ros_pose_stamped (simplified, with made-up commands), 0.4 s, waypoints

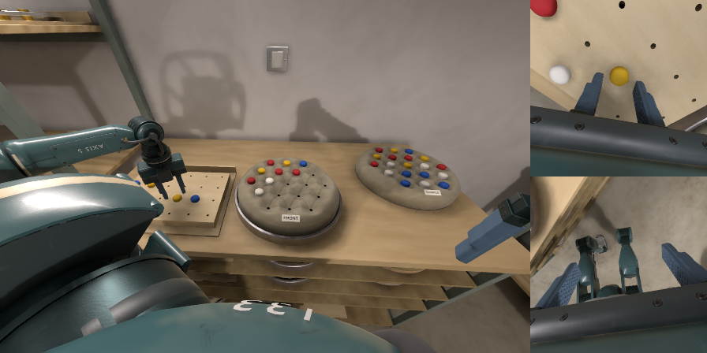R 323 -141 272, 0 0 -100, 0 -100 0, 110. L 246 521 73, -1 0 -100, 92 -39 -1, 42. Base. Head 36 40. Camera 97 50 473, 62 45 -64, 59 -80 0
right_pose: {position: {x: 0.3228, y: -0.1409, z: 0.2717}, orientation: {x: -1.000, y: 0.000, z: 0.000, w: 0.001}}
right_gripper: {position: 0.1100}
left_pose: {position: {x: 0.2464, y: 0.5211, z: 0.0728}, orientation: {x: -0.834, y: -0.552, z: 0.002, w: 0.002}}
left_gripper: {position: 0.0415}
base: {forward: 0.0000, left: 0.0000, turn_left: 0.000}
head: {pan: 0.636, tilt: 0.700}

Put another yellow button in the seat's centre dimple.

right_pose: {position: {x: 0.3230, y: -0.1408, z: 0.2718}, orientation: {x: -1.000, y: 0.000, z: 0.000, w: 0.001}}
left_pose: {position: {x: 0.2473, y: 0.5205, z: 0.0574}, orientation: {x: -0.833, y: -0.553, z: 0.002, w: 0.003}}
left_gripper: {position: 0.0378}
